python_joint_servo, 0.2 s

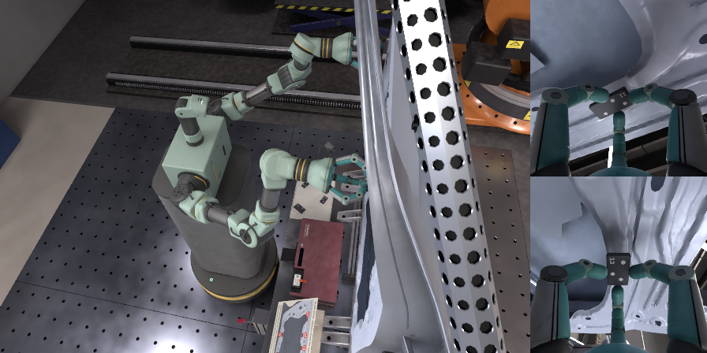R joints 109 24 -29 75 56 -100 82, 661 -301 1672, 100 -9 0, -4 -52 85, 30, tips 0 -25 133, 21 12 134, -17 9 131. L joints 117 14 -42 68 55 -100 -28, 661 175 1702, 100 7 1, -7 100 0, 32, tips 0 24 131, 21 -11 133, -22 -11 133. Torso joints 455. Base. Camera 595 -845 2492, -19 53 -83, 97 22 -9
right.servo_j([1.898, 0.425, -0.513, 1.301, 0.984, -1.751, 1.432])
right.gripper.move(0.030)
right.move_thumb(0.000, -0.025, 0.133)
right.move_index(0.021, 0.012, 0.134)
right.move_middle(-0.017, 0.009, 0.131)
left.servo_j([2.043, 0.249, -0.737, 1.183, 0.964, -1.737, -0.486])
left.gripper.move(0.032)
left.move_thumb(0.000, 0.024, 0.131)
left.move_index(0.021, -0.011, 0.133)
left.move_middle(-0.022, -0.011, 0.133)
torso.move(0.455)
base.move(0.000, 0.000, 0.000)

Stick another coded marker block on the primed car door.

right.servo_j([1.903, 0.421, -0.519, 1.242, 0.980, -1.683, 1.361])
right.gripper.move(0.015)
right.move_thumb(0.000, -0.022, 0.131)
right.move_index(0.016, 0.007, 0.130)
right.move_middle(-0.015, 0.007, 0.130)
left.servo_j([2.047, 0.234, -0.752, 1.122, 0.934, -1.682, -0.516])
left.gripper.move(0.017)
left.move_thumb(0.000, 0.023, 0.131)
left.move_index(0.015, -0.010, 0.130)
left.move_middle(-0.017, -0.011, 0.131)
